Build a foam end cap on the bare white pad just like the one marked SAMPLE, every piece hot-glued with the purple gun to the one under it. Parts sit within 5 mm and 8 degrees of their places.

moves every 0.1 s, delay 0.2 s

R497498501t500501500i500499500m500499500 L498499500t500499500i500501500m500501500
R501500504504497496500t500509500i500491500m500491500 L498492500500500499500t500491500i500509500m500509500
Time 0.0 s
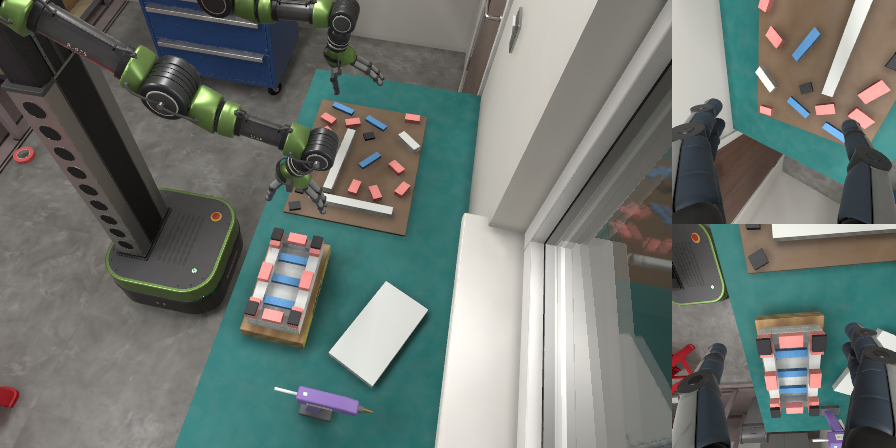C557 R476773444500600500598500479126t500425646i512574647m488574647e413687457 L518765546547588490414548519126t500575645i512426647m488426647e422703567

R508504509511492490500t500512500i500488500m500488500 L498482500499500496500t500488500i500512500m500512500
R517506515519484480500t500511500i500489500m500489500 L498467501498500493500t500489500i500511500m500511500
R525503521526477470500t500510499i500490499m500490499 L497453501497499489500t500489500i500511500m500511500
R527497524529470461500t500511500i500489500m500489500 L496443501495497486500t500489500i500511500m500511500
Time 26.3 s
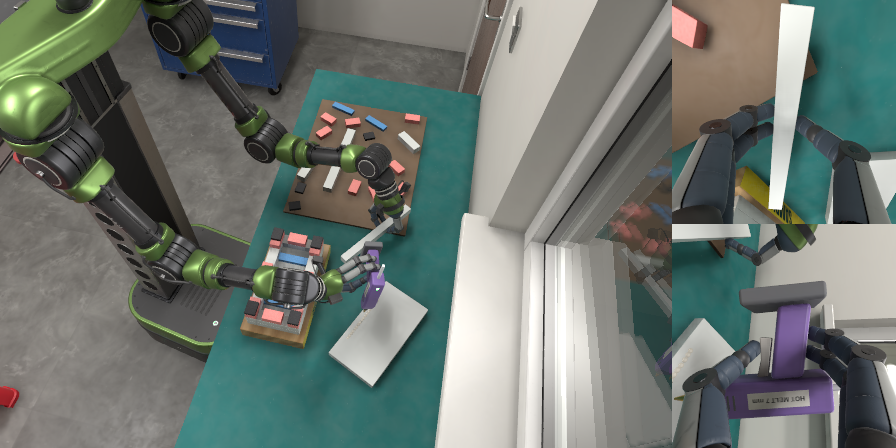C557 R523781397588516544514401507048t500466645i512532647m488529647e400780405 L538808448500600500567500426020t500519645i512482646m488483646e451774499

B505470508
B507460511
B508451514
B509443515
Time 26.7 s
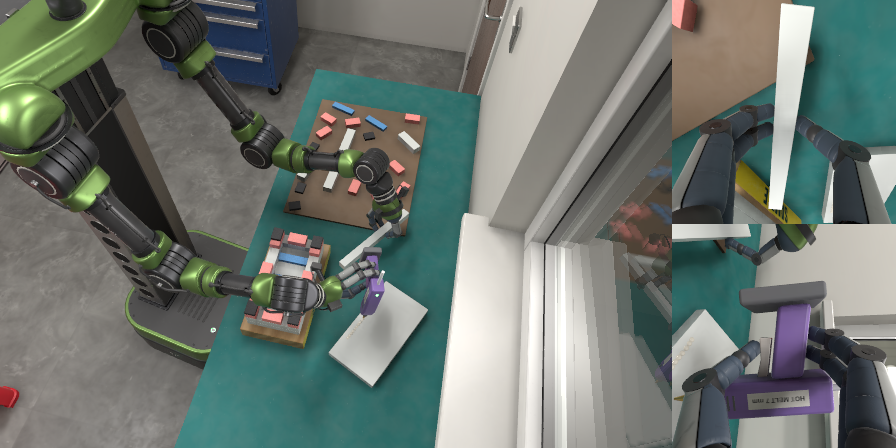C557 R523781391588516546514401508048t500466645i512532647m488529647e399780398 L536808442500600500568500427020t500519645i512483646m488483646e449774492

B510438517
B510435518
B511433519
B511432519
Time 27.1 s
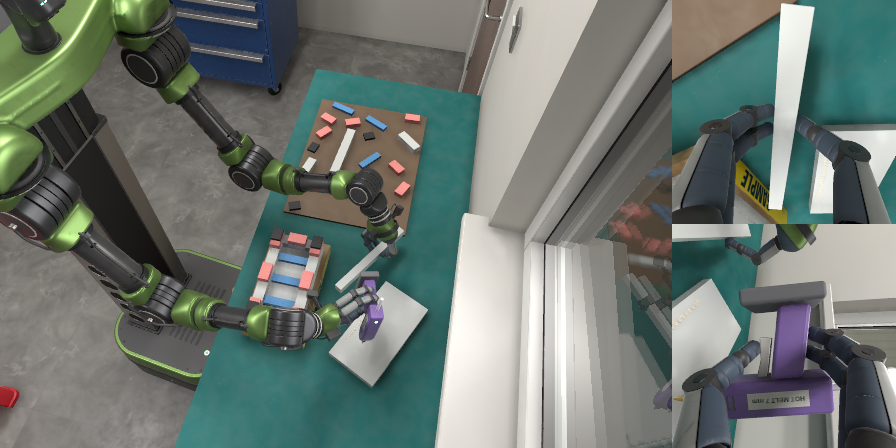C557 R521781374585516550513401508048t500466645i512532647m488529647e397780377 L532808425500600500572500430020t500519645i512483646m488483646e443774473

B511434518
B510437517
B509441516
B508448515
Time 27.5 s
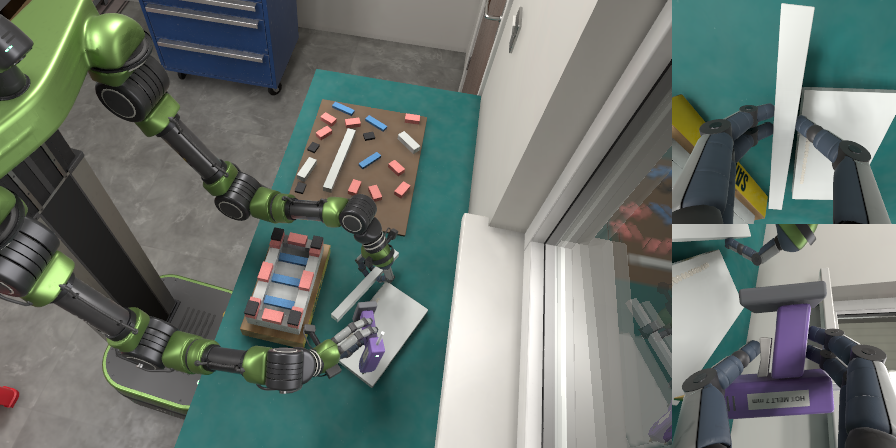C557 R520781354583515554513401509048t500466645i512532647m488529647e396780350 L528808406500600500575500434020t500519645i512483646m488483646e437774449

B507456512
B506465510
B504475507
B502485504
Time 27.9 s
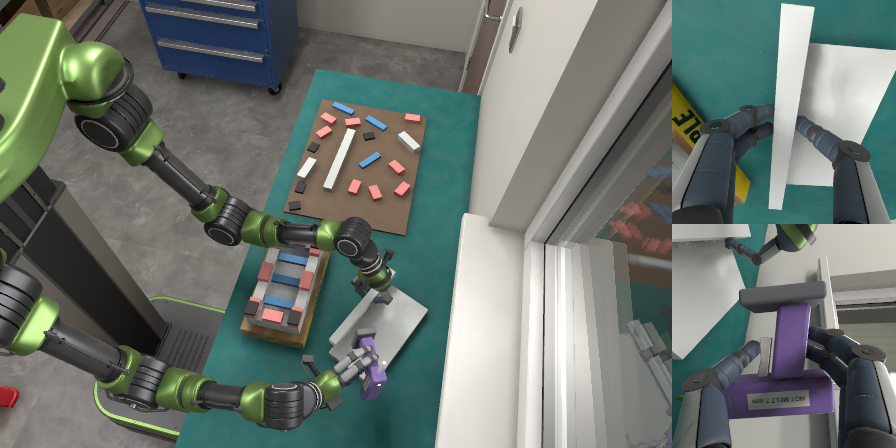C557 R519781339580515558513401509048t500466645i512532647m488529647e396780330 L525808391500600501578500437020t500519645i512483646m488483646e432774430

hold
hold
hold
hold
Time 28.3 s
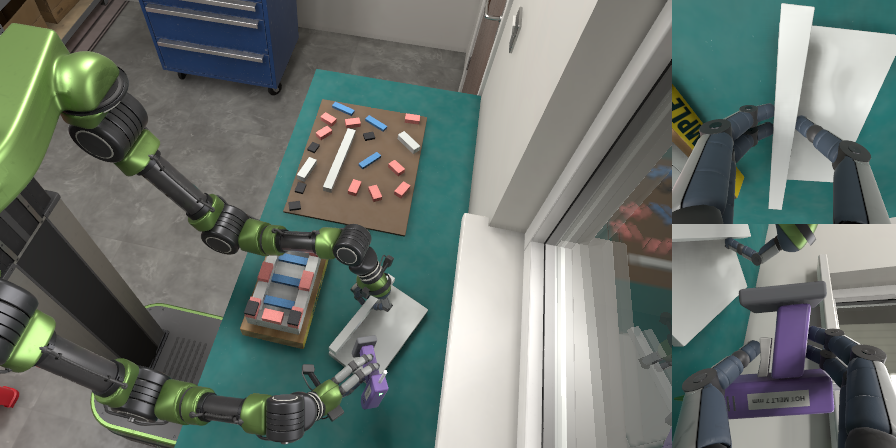C557 R520781336580515559512401509048t500466645i512532647m488529647e396780323 L525808388500600500579500438020t500519645i512483646m488483646e431774424

hold
hold
hold
hold
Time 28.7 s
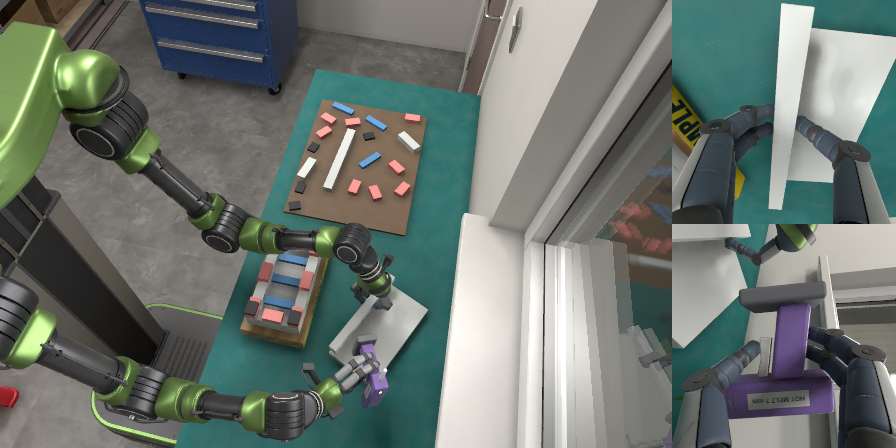C557 R520781336580516558512401509048t500466645i512532647m488529647e396780323 L525808389500600500579500438020t500519645i512483646m488483646e431774424

hold
L498508501
L498516501500499500500
L498518501
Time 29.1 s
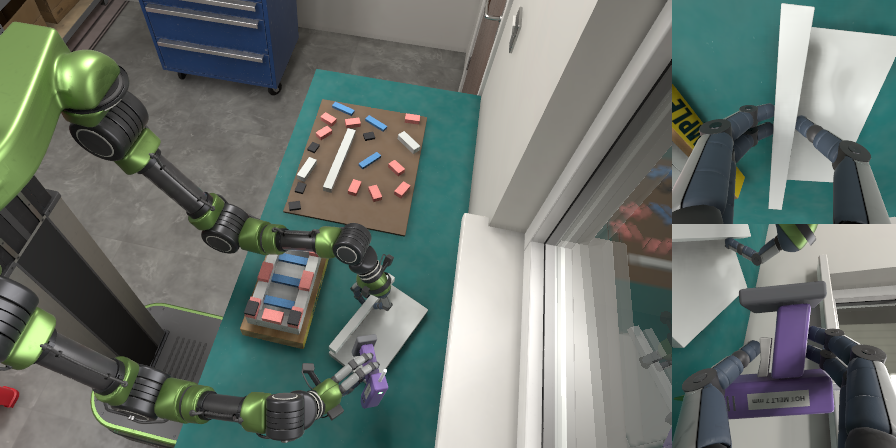C557 R520781336580516558512401509048t500466645i512532647m488529647e396780323 L525808388500600500579500438020t500519645i512483646m488483646e431774424

L499513500
L499508500
L499505500
L499503500
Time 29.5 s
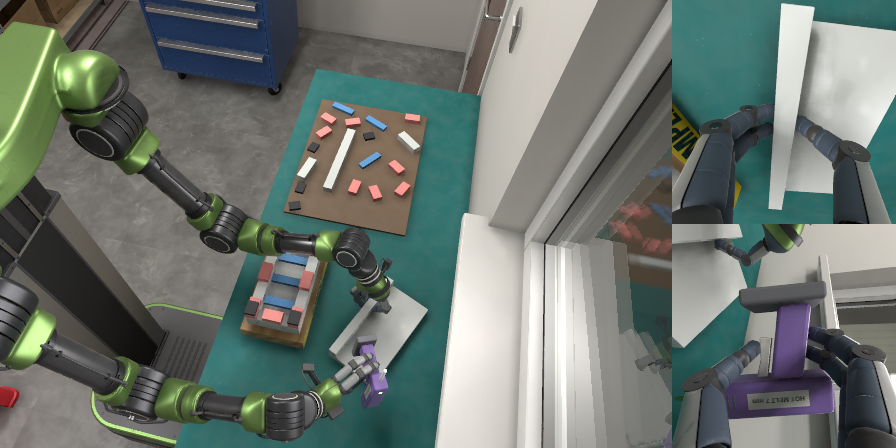C557 R520781336580516558512401509048t500466645i512532647m488529647e396780323 L525813389500600500579500439020t500519645i512483646m488483646e430775424

hold
hold
Lt500498500i500503499
hold
R499498500 Lt500499500
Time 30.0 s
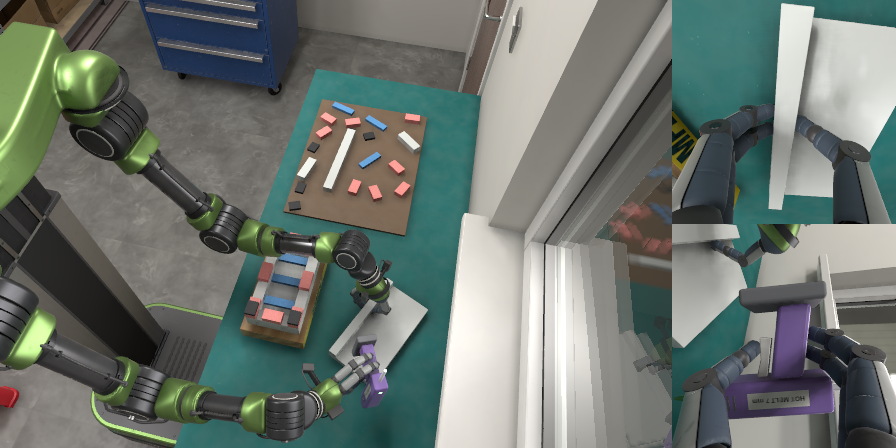C557 R520781336580516558512401509048t500466645i512532647m488529647e396780323 L525815388500600500579500439020t500519645i512483646m488483646e430775424

R499493501 Li500501500m500501500
R501488503 Lt500501499i500499500m500499500
R505484510500500499500 Lt500502500i500497500m500497500
R509484518501500499500 L499498501t500503500i500496500m500496500
